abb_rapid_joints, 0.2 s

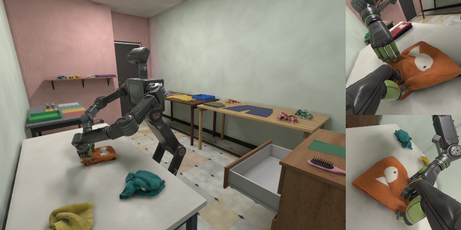R joints 55 42 -79 101 76 -47 -35, 430 -78 833, 11 -2 -99, 9 100 -1, 39, tips 15 20 124, 21 73 125, 4 74 125, -13 73 122, -28 76 109. L joints 63 26 -86 69 107 -60 -64, 465 54 808, -13 2 -99, 10 100 0, 0, tips 15 -45 123, 15 -63 125, 7 -45 63, -10 -43 56, -22 -42 51. Torso joints 464. Base. Camera 610 1140 1370, -57 -77 -27, -80 60 -2
T_ROB_R: MoveAbsJ [54.5,41.9,-79.1,101.0,76.1,-46.9,-34.8], vmax, fine, tool0;
T_ROB_R: g_MoveTo 38.5;
T_ROB_R: Set_thumb [15.2,20.1,124.2];
T_ROB_R: Set_index [20.8,73.5,125.0];
T_ROB_R: Set_middle [4.1,73.7,125.0];
T_ROB_R: Set_ring [-12.6,73.4,121.7];
T_ROB_R: Set_little [-28.0,75.9,109.2];
T_ROB_L: MoveAbsJ [62.6,25.8,-85.6,68.9,107.3,-59.7,-63.6], vmax, fine, tool0;
T_ROB_L: g_MoveTo 0.0;
T_ROB_L: Set_thumb [15.2,-45.3,123.4];
T_ROB_L: Set_index [15.4,-62.9,125.1];
T_ROB_L: Set_middle [6.6,-45.0,62.6];
T_ROB_L: Set_ring [-10.1,-43.4,55.7];
T_ROB_L: Set_little [-21.9,-41.6,50.6];
Set_torso [463.9];
Set_base [0.0,0.0,0.0];

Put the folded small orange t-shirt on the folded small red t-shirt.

T_ROB_R: MoveAbsJ [53.9,42.1,-78.9,100.6,76.9,-45.9,-36.3], vmax, fine, tool0;
T_ROB_R: g_MoveTo 38.8;
T_ROB_R: Set_thumb [15.1,20.2,124.3];
T_ROB_R: Set_index [20.8,73.7,125.1];
T_ROB_R: Set_ring [-12.7,73.5,121.6];
T_ROB_R: Set_little [-27.9,76.1,109.2];
T_ROB_L: Set_thumb [20.0,-79.3,102.8];
T_ROB_L: Set_index [22.5,-26.8,106.2];
T_ROB_L: Set_ring [-10.3,-43.7,55.6];
T_ROB_L: Set_little [-21.3,-41.3,50.8];
